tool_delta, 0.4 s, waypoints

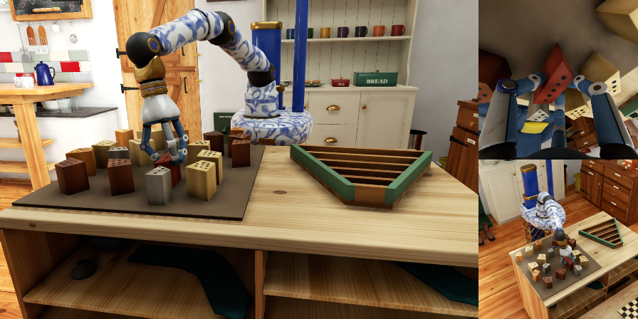R -162 215 682, 19 97 -13, 97 -21 -10, 30, tips 0 -30 147, 15 12 147, -15 12 146. Base. Camera 285, -1 30 95, 100 2 0

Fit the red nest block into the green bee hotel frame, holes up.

R499502489500500500485t500517493i500486497m501486497 B500500500
